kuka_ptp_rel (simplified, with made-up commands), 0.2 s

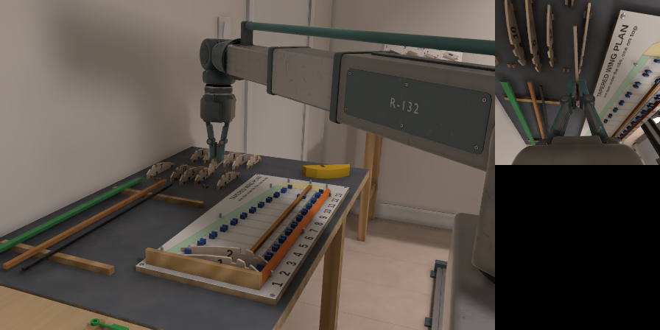R joints 40 91 171 163 3 -94 41, 657 -494 82, -1 7 -100, -99 -17 0, 3. Torso joints 659. Camera 171 502 397, 36 -89 -29, -92 -39 2

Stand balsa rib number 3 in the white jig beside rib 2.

PTP_REL {A1 -0.90, A2 0.07, A3 -14.0, A4 -13.9, A5 -0.39, A6 -0.24, A7 -6.90}
GRIP(0.0)
